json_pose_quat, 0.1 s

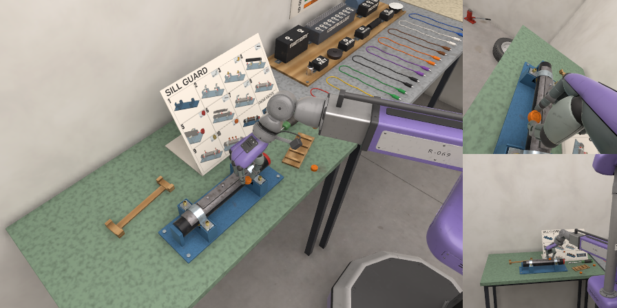R 586 332 124, -1 -1 -100, 32 95 -1, 2, tips 15 31 122, 16 62 122, 7 33 70, -8 29 65, -17 31 57. Base. Camera 200 811 929, 45 -48 -75, -75 -66 -2
{"arm": {"position": [0.586, 0.332, 0.124], "rotation": [0.005, -0.160, -0.987, 0.005], "gripper": 0.002, "thumb": [0.015, 0.031, 0.122], "index": [0.016, 0.062, 0.122], "middle": [0.007, 0.033, 0.070], "ring": [-0.008, 0.029, 0.065], "little": [-0.017, 0.031, 0.057]}, "base": [0.000, 0.000, 0.000]}

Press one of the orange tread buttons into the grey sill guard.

{"arm": {"position": [0.608, 0.377, 0.130], "rotation": [-0.002, -0.249, -0.968, 0.000], "gripper": 0.000, "thumb": [0.016, 0.043, 0.118], "index": [0.017, 0.053, 0.120], "middle": [0.007, 0.032, 0.071], "ring": [-0.008, 0.028, 0.064], "little": [-0.016, 0.031, 0.058]}}
